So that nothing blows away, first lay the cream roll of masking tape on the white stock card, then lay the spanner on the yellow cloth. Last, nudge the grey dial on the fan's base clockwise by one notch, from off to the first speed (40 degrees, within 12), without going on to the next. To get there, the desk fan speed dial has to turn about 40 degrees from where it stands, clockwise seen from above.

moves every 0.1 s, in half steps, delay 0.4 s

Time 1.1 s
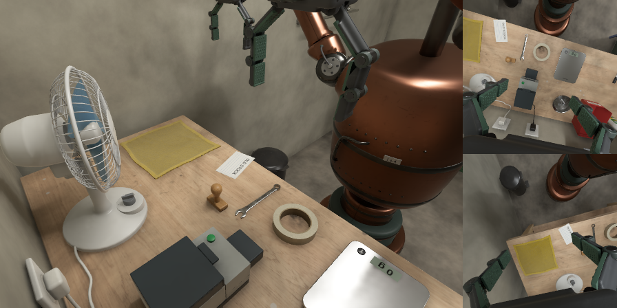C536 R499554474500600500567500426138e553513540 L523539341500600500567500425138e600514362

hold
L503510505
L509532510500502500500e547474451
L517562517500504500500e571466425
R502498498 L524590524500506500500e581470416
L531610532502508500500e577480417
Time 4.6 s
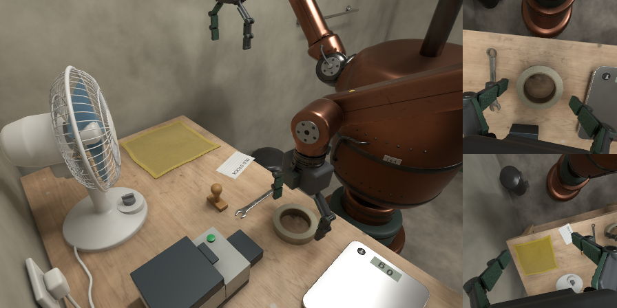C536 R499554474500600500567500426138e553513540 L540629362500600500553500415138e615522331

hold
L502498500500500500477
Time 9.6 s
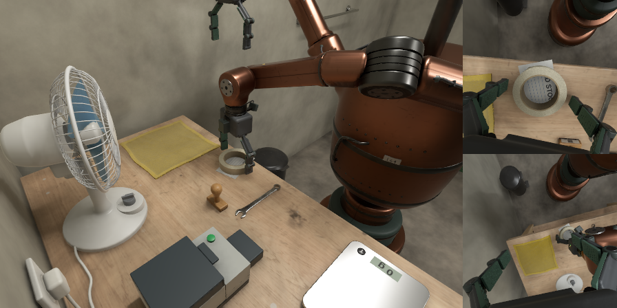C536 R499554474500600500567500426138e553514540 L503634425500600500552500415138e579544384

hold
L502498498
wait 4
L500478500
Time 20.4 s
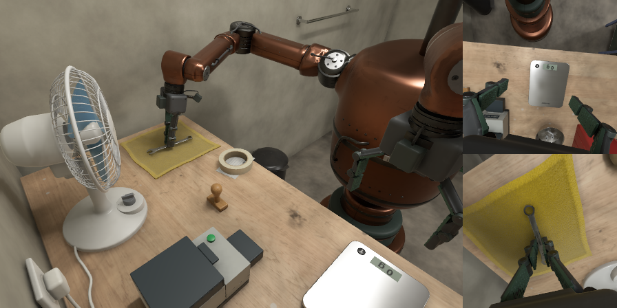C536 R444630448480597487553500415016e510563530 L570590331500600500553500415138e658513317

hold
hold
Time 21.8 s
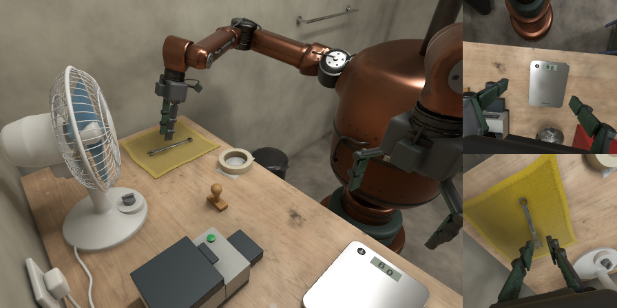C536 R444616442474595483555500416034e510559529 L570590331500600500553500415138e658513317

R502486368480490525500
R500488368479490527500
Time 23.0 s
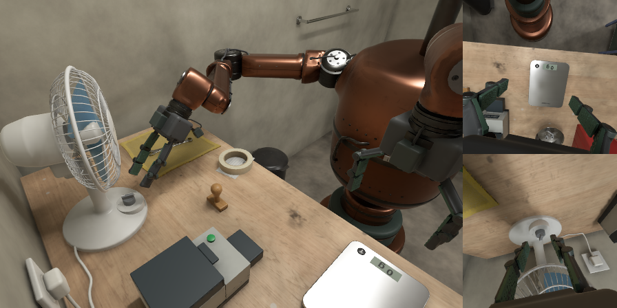C536 R441613383448571453566500425054e496579500 L570590331500600500553500415138e658513317

hold
hold
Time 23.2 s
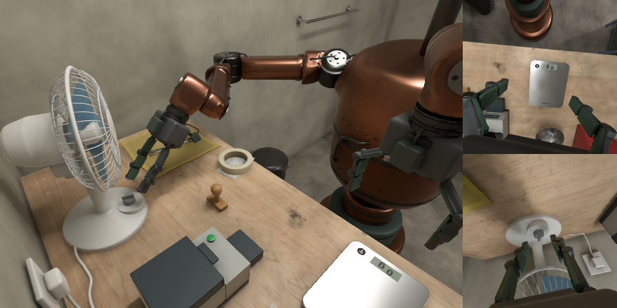C536 R439614381448571453567500425054e496581498 L570590331500600500553500415138e658513317

hold
hold
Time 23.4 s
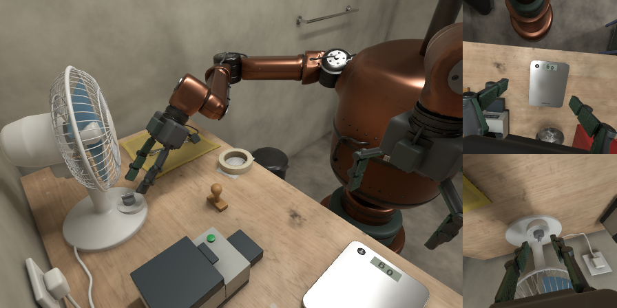C536 R439615381447571453566500425054e496582497 L570590331500600500553500415138e658513317

R493510493
R484522485
R475534478
R474538475
R477532480500498502500
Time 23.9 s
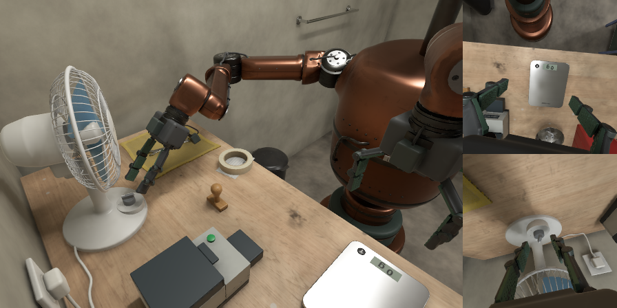C536 R439615381447571453566500425054e496582498 L570590331500600500553500415138e658513317

R483524483
R489514492
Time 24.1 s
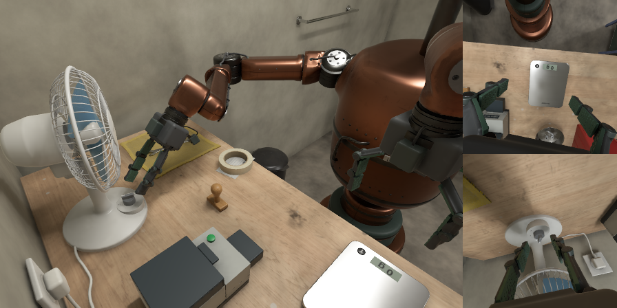C536 R438616380447571453566500425054e496583496 L570590331500600500553500415138e658513317

hold
hold
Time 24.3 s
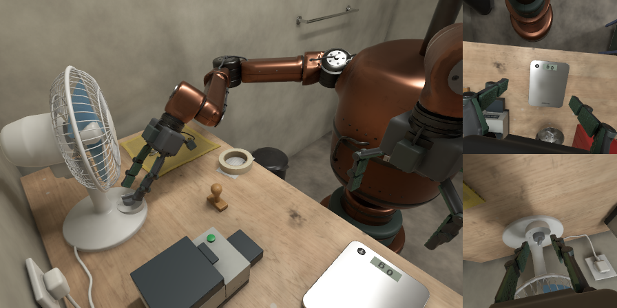C536 R435619378448571453566500425054e496585494 L570590331500600500553500415138e658513317

R500498500500500500462
hold
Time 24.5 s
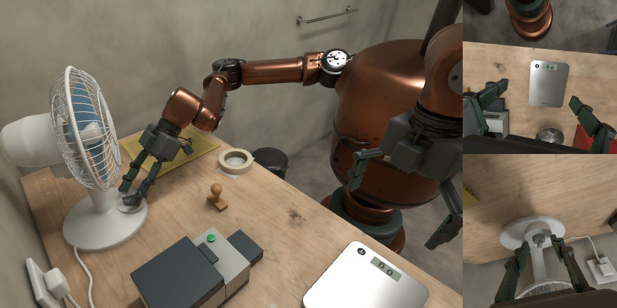C536 R434622376448571453567500426054e495586492 L570590331500600500553500415138e658513317

hold
hold
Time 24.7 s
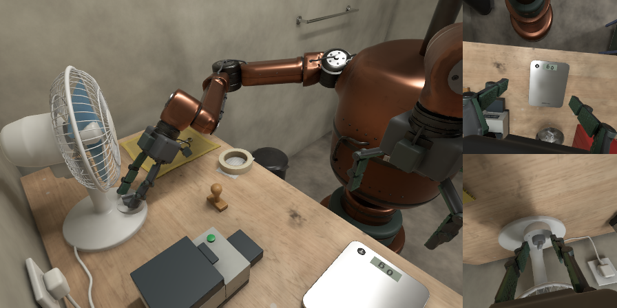C536 R433623376448571453567500426054e495587492 L570590331500600500553500415138e658513317

hold
hold
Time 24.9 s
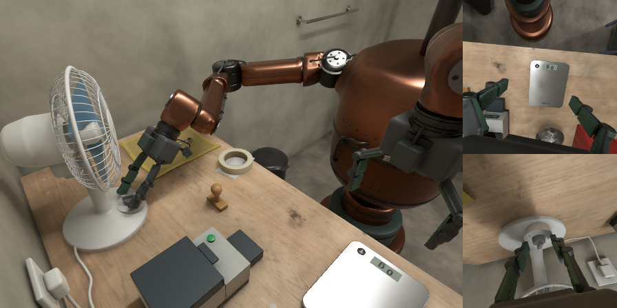C536 R433623376447571453567500426054e495587492 L570590331500600500553500415138e658513317

hold
hold
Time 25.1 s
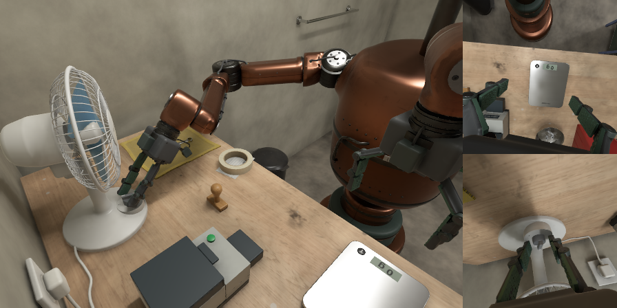C536 R433623376448571453567500426041e495587491 L570590331500600500553500415138e658513317

R502498500500502500500
R502498500500508500500
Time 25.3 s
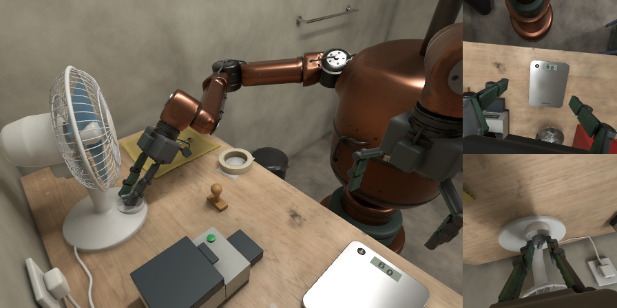C536 R433623376448571453567500426031e495587491 L570590331500600500553500415138e658513317

R502498498500518500500
R502498498500530500500
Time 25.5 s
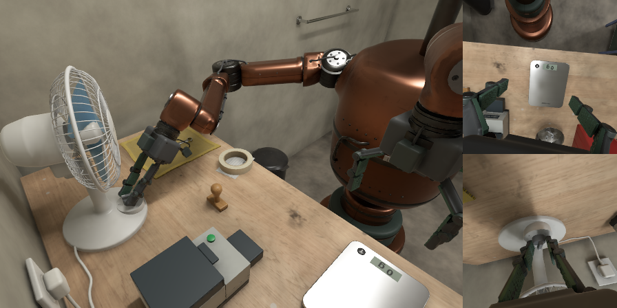C536 R433623376448571453567500426031e495587491 L570590331500600500553500415138e658513317

R505498497500540500500
R505498497500544500500e497508443
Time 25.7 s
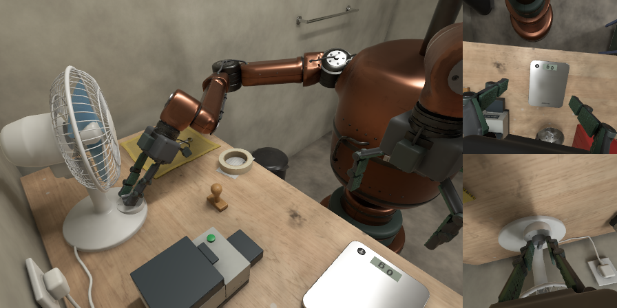C536 R433623376447571453567500426030e495587491 L570590331500600500553500415138e658513317

R505498497500546500500
R503498496500546500500
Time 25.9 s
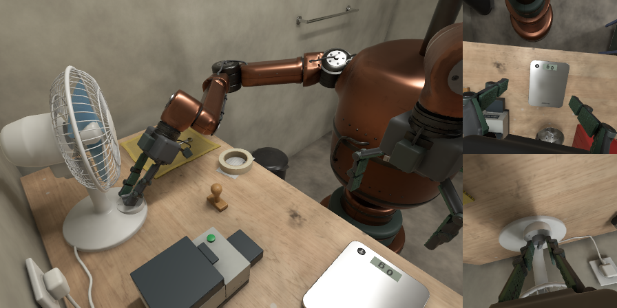C536 R433623376446571455564500423030e495587490 L570590331500600500553500415138e658513317

R503498496500548500500
R503498496500548500500
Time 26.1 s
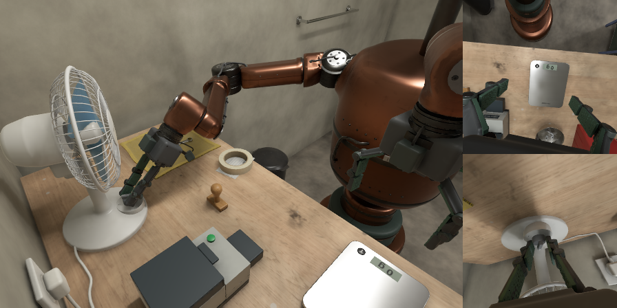C536 R433623375441571461555500417030e495588487 L570590331500600500553500415138e658513317

R503498496500548500500
R503498496500540500500
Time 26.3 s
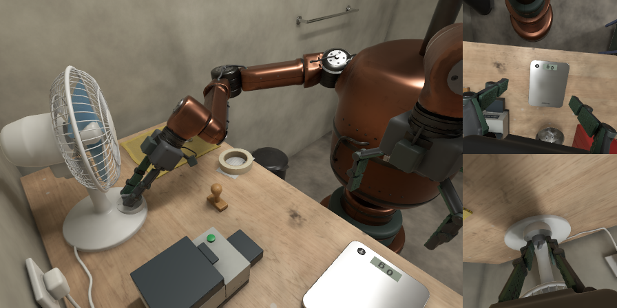C536 R433623375436571469544500410030e495589482 L570590331500600500553500415138e658513317

R503498496500530500500
R502498498500518500500
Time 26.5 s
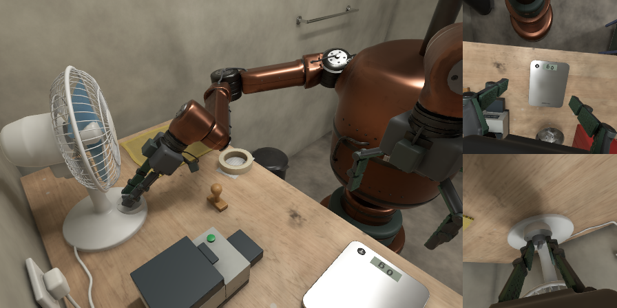C536 R433623375433571478531500405030e495590476 L570590331500600500553500415138e658513317

hold
hold
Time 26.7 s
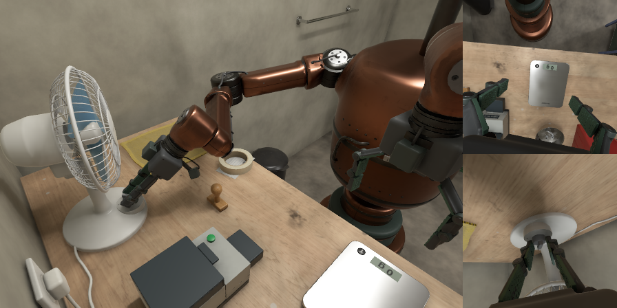C536 R433623375430571488517500401030e496591469 L570590331500600500553500415138e658513317

hold
hold
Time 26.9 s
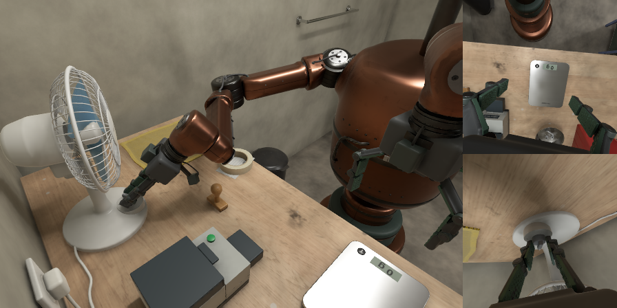C536 R433623375430571496506500400030e497591464 L570590331500600500553500415138e658513317

hold
hold
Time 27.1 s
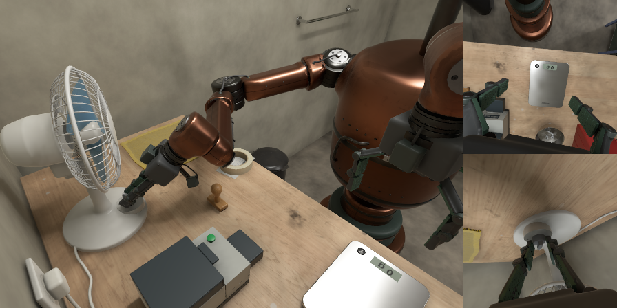C536 R433623375429571498503500400030e497591462 L570590331500600500552500415138e658513317

hold
hold
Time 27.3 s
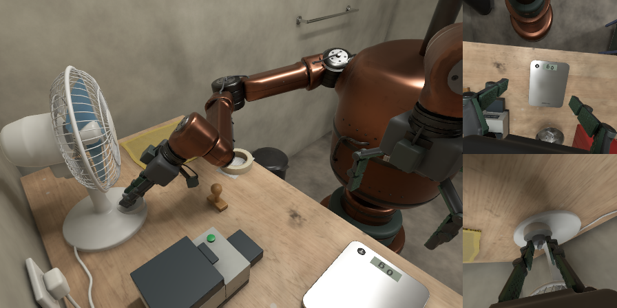C536 R433623375429571498503500400030e497591462 L570590331500600500553500415138e658513317

R502498498500500500521
hold
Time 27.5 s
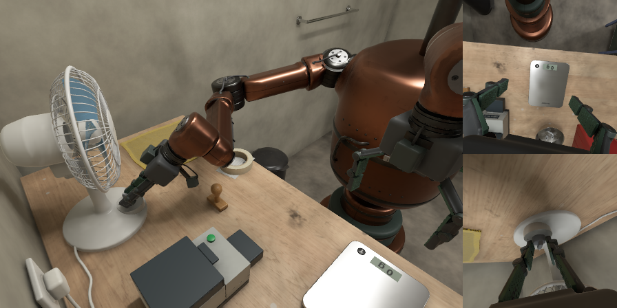C536 R433623375429571498503500400030e497591462 L570590331500600500553500415138e658513317

hold
hold
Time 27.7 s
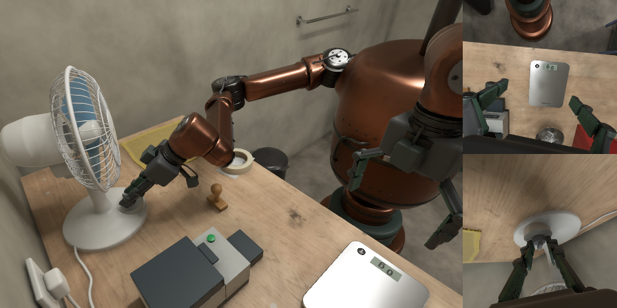C536 R433623375429571498503500400030e497591462 L570590331500600500553500415138e658513317

hold
hold
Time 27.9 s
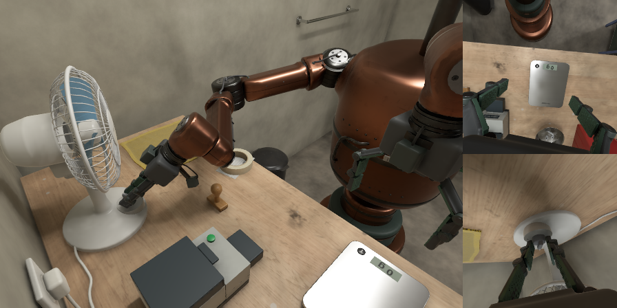C536 R433623375429571498503500400030e497591462 L570590331500600500553500415138e658513317

R506496501
R520480501e497486504
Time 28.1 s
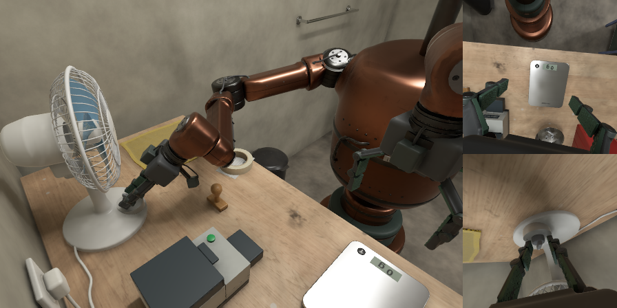C536 R434622374429571498503500400042e497591462 L570590331500600500553500415138e658513317

R540460505
R565436509
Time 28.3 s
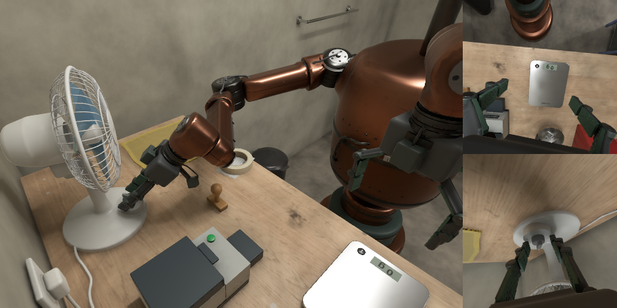C536 R434623374429571498503500400051e497591462 L570590331500600500553500415138e658513317

R586424518
R600422533
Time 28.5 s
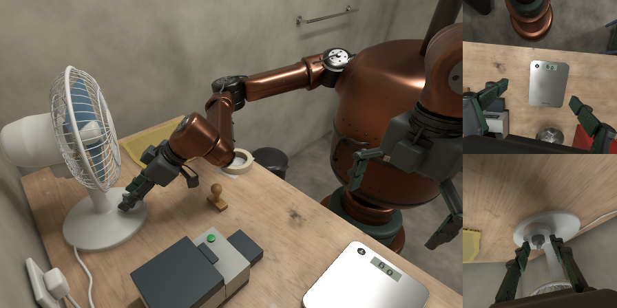C536 R434622374429571498503500400051e497591462 L570590331500600500553500415138e658513317

R604426548e489456539
R601434561e487428555
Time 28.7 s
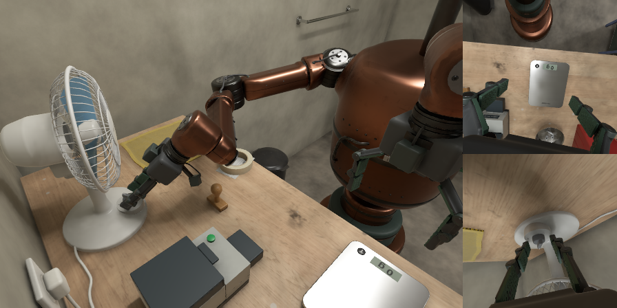C536 R436620374429571498503500400051e497590462 L570590331500600500553500415138e658513317

R591444562e489408557
R572460553e494412550
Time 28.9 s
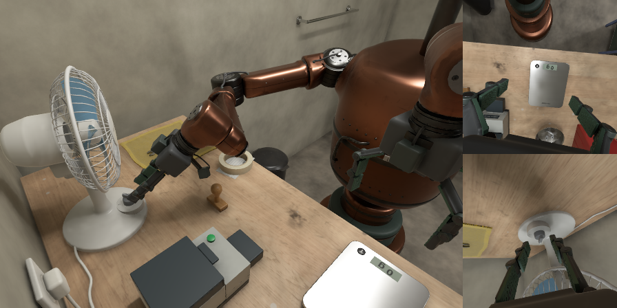C536 R443614375429571498503500400051e496588463 L570590331500600500553500415138e658513317

R551474537e498432534
R529486521e501456520 L500500500
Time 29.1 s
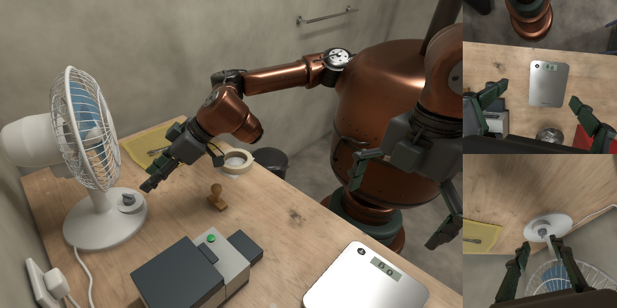C536 R451608379429570498503500400051e496586466 L570590331500600500553500415138e658513317

Re501480506
hold
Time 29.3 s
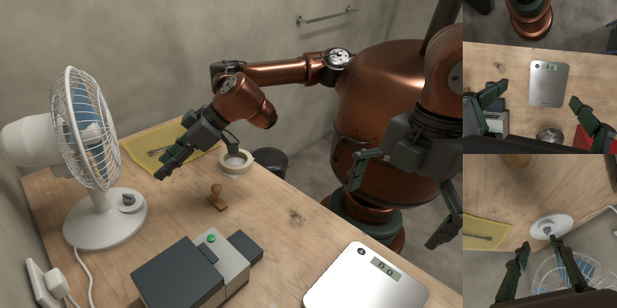C536 R459603384429570497503499400051e494579471 L570590331500600500553500415138e658513317

hold
hold
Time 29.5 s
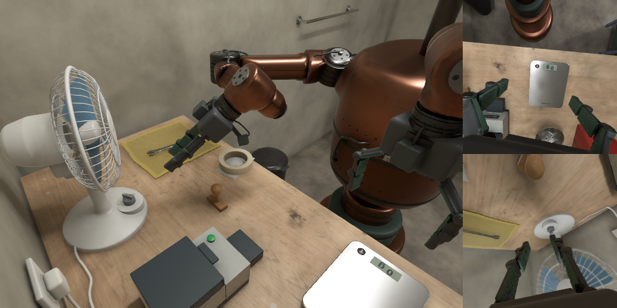C536 R465600388429570498503500400051e494572475 L570590331500600500553500415138e658513317

hold
hold
